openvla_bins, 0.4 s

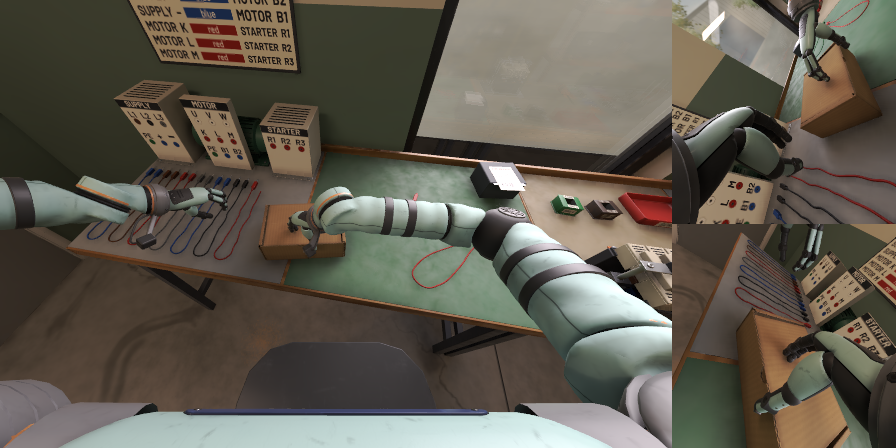R -85 37 589, -5 61 79, -73 -56 38, 69, tips 13 -1 105, 16 83 105, 4 79 105. L -301 -33 562, 8 31 95, -80 59 -12, 26, tips 13 -20 105, 17 -59 105, 3 -59 105. Base. Head 0 50. Camera 1435, 0 -59 -80

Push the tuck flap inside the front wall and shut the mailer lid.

133 117 114 128 128 128 203 128 132 128 129 122 129 128 127 128 142 126 131 118 114 104 82 128 128 128 128 128 128 128 128 128 128 128 128 128 128
